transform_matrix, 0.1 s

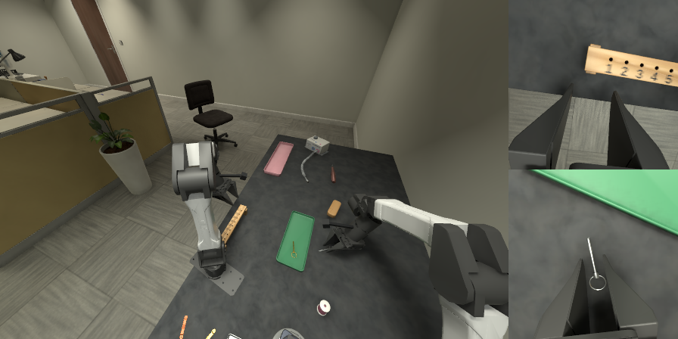R 337 -4 17, -25 29 -92, 73 68 1, 22. L 293 393 80, 7 -32 -94, -99 -15 -2, 44. Camera -88 46 657, 65 42 -63, 54 -84 0
right matrix: -0.635 0.730 -0.253 0.337 0.671 0.683 0.288 -0.004 0.384 0.013 -0.923 0.017; gripper: 0.022
left matrix: 0.141 -0.988 0.065 0.293 -0.934 -0.154 -0.323 0.393 0.329 -0.015 -0.944 0.080; gripper: 0.044

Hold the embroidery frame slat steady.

right matrix: -0.633 0.731 -0.255 0.337 0.672 0.682 0.287 -0.005 0.384 0.010 -0.923 0.014
